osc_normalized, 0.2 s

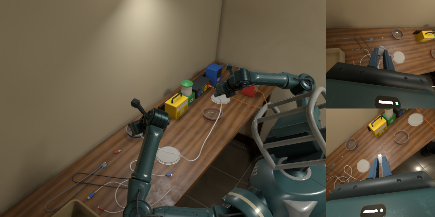R 519 -203 372, 63 -15 -76, -25 -97 -1, 11. L 546 254 388, 73 -7 -68, -9 -100 0, 15. Base. Camera -172 721 1087, 62 -52 -58, -64 -77 0

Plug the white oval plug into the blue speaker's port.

[0.045, -0.215, 0.122, -0.014, -0.094, 0.196, 1.00, -0.026, 0.018, 0.069, -0.002, 0.005, 0.067, 1.00, 0.000, 0.000, 0.000]
